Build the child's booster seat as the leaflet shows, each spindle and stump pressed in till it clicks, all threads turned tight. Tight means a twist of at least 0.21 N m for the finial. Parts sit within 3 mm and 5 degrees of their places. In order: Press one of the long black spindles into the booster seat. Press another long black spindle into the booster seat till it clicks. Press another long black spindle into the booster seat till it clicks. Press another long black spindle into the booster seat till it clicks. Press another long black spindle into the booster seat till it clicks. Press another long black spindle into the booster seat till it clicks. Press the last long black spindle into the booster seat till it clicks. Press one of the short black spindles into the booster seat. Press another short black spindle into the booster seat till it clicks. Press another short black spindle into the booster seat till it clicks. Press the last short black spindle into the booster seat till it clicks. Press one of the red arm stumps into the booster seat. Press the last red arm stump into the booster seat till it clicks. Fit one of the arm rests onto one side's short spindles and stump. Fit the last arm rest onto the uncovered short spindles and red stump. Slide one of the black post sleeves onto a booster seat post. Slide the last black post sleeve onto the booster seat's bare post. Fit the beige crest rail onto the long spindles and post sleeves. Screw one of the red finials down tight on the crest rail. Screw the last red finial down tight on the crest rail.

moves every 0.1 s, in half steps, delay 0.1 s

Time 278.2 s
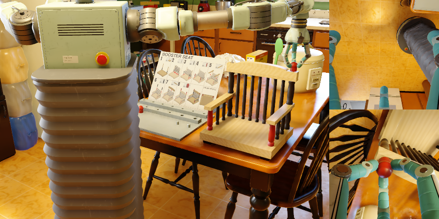C521 R624594607500600499433500575023t500481645i517511646m483508646e570539561 L364564685500600500600500497142t500582647i571459647m429459647e315518635

R495498497501654502500e500516503
R495498497501654502500
R493498498501652502500
R493498498500652500500t500512495i483490491m518491491
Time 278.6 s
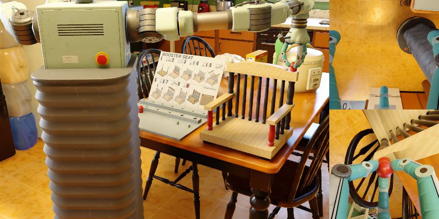C521 R624594606499600500525500597023t500481645i517511646m483508646e570541561 L364564685500600500600500497142t500582647i571459647m429459647e315518635

R494498500500652500500t500501500i499500500m500500501
R494498500500600500500t500498500i501501500m499500500
R496498498500508500500t500497500i502501500m498501500
R496498498500420500500t500497500i503501500m498501499
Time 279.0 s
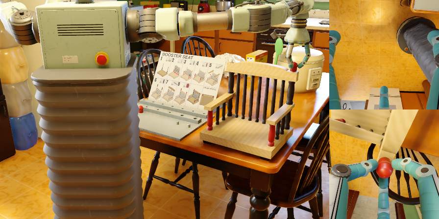C521 R623594607500600500577500564028t500479646i519512647m480510647e570541561 L364564685500600500600500497142t500582647i571459647m429459647e315518635

R497498497500370500500t500495500i505502500m496503499
R497496497500354500500m496504499
R497496497500350500500t500496501
R497496497500348500500m499502500
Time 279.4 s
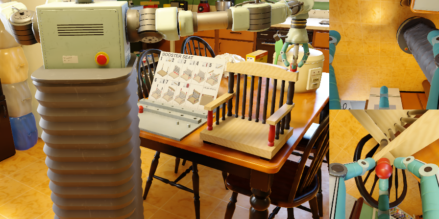C521 R623595607500600500520500598037t500474646i523514646m476513646e570540561 L364564685500600500600500497142t500582647i571459647m429459647e315518635

R497498497500348500500i501500500e501504507
R497498497500348500500
R497498497500348500500
R496496498500348500500
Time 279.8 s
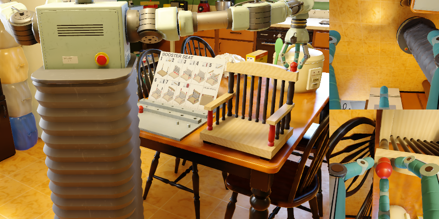C521 R623595607500600500439500579040t500472647i524514647m476514646e570540561 L364564685500600500600500497142t500582647i571459647m429459647e315518635

R496496498500348500500
R496496498500348500500
R497496497500348500500e500504503
R496496495500348500500
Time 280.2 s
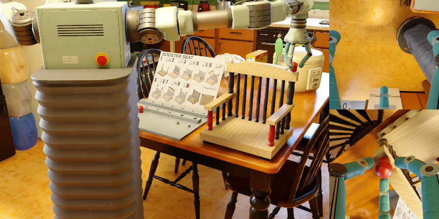C521 R623595607500600499400500505040t500472647i524514647m476514646e569539561 L364564685500600500600500497142t500582647i571459647m429459647e316518635

R497496497501348502500
R497498497500348500500
R497498497500348500500
R495498497500348500500
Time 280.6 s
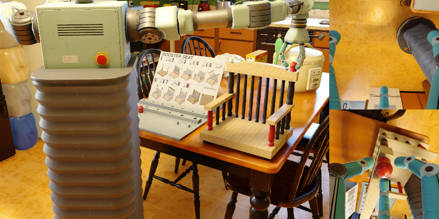C521 R623595607500600499432500427040t500472647i524514647m476514646e569538561 L364564685500600500600500497142t500582647i571459647m429459647e315518635

R496496495500348500500
R496496495500350500500
R497496497500350500500e498502501
R496498498500348500500
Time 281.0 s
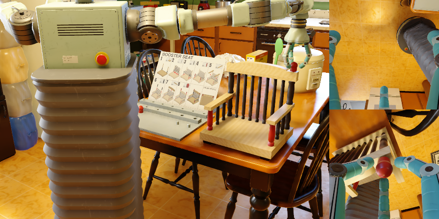C521 R623594607500600499521499402040t500472647i524514647m476514646e569536561 L364564685500600500600500497142t500582647i571459647m429459647e315518635

R496498498501348502500
R496498498500348500500t500508500i493496500m507496500
R497496497500348500500t500503499i496498499m503498499
R496496495500374500500t500513495i484491493m516491493
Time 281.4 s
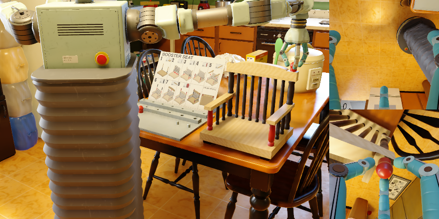C521 R623595607500600500588500452031t500477646i520512646m479512646e569535561 L364564685500600500600500497142t500582647i571459647m429459647e315518635

R496496495500420500500t500505500i496497500m504498500
Rt500498501i501500501m499501501
Rt500509496i487492493m513493494
Rt500520488i473484481m527485482
